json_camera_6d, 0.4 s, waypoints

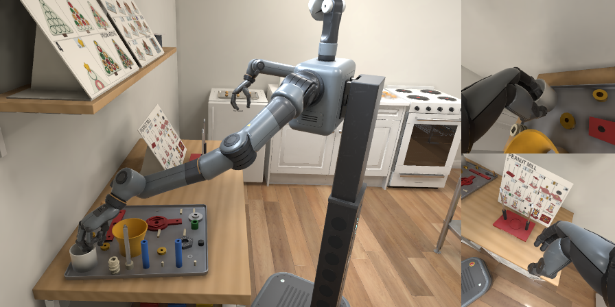R 63 -248 1754, 18 97 13, -98 18 4, 40, tips 17 18 124, 26 75 125, 6 75 124, -15 75 121. L -421 278 1023, -12 94 31, 71 -13 69, 24, tips 17 -26 124, 25 -67 125, 6 -67 125, -13 -41 67. Base. Camera 739, 3 -92 -40
{"right": {"position": [0.063, -0.248, 1.754], "rotation": [-0.015, 0.133, -0.991, -0.983, 0.180, 0.039], "gripper": 0.040, "thumb": [0.017, 0.018, 0.124], "index": [0.026, 0.075, 0.125], "middle": [0.006, 0.075, 0.124], "ring": [-0.015, 0.075, 0.121]}, "left": {"position": [-0.421, 0.278, 1.023], "rotation": [-0.696, -0.301, 0.651, 0.707, -0.134, 0.694], "gripper": 0.024, "thumb": [0.017, -0.026, 0.124], "index": [0.025, -0.067, 0.125], "middle": [0.006, -0.067, 0.125], "ring": [-0.013, -0.041, 0.067]}, "base": [0.000, 0.000, 0.000]}

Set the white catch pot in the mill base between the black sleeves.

{"right": {"position": [0.063, -0.249, 1.754], "rotation": [-0.017, 0.140, -0.990, -0.982, 0.182, 0.043], "gripper": 0.039, "thumb": [0.017, 0.018, 0.124], "index": [0.026, 0.075, 0.125], "middle": [0.006, 0.074, 0.124], "ring": [-0.015, 0.076, 0.121]}, "left": {"position": [-0.422, 0.278, 1.023], "rotation": [-0.697, -0.303, 0.650, 0.707, -0.141, 0.693], "gripper": 0.012, "thumb": [0.017, -0.033, 0.124], "index": [0.024, -0.061, 0.125], "middle": [0.006, -0.062, 0.125], "ring": [-0.013, -0.041, 0.067]}, "base": [0.000, 0.000, 0.000]}
